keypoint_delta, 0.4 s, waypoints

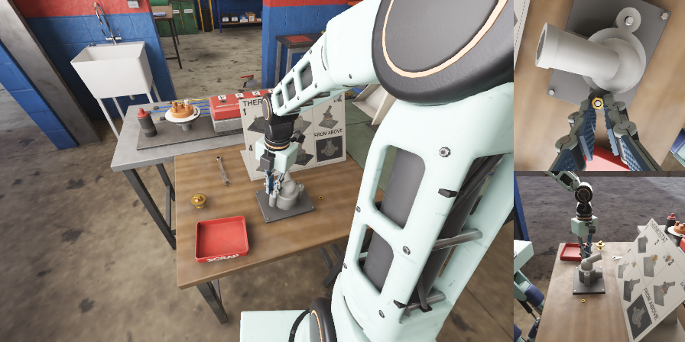R 51 501 419, 0 100 0, 79 0 -62, 12. Base. Camera 1459, 0 71 71, 100 0 0

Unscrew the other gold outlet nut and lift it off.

R503500499479500489520500508 B500500500
